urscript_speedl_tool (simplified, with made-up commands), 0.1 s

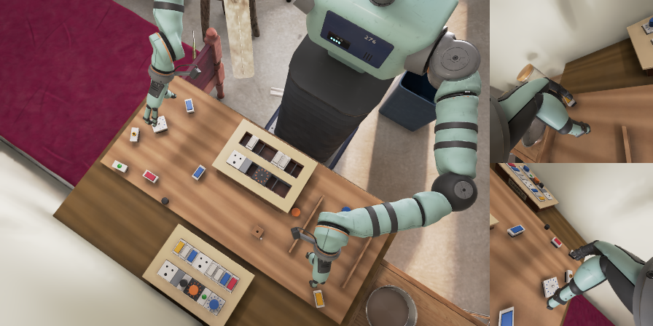R -230 933 392, 0 100 0, -55 0 -83, 81, tips 13 -10 103, 18 89 104, 3 90 105. L 178 1006 -46, -13 99 0, -9 -1 100, 38, tips 13 -5 105, 13 -74 106, 5 -37 62. Base. Camera 1107, 0 97 24, 100 0 0

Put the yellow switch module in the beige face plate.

right: speedl(in_tool([0.000, 0.000, 0.000, 0.00, 0.00, 0.00]), a=5)
right: rq_move(0)
right: set_thumb([0.000, 0.000, 0.000])
right: set_index([0.000, 0.000, 0.000])
right: set_middle([0.000, 0.000, 0.000])
left: speedl(in_tool([-0.054, -0.197, 0.025, 0.02, 0.04, -0.18]), a=5)
left: rq_move(136)
left: set_thumb([0.000, 0.000, 0.000])
left: set_index([0.000, 0.000, 0.000])
left: set_middle([0.000, 0.000, 0.000])
set_base([0.000, 0.000, 0.00])
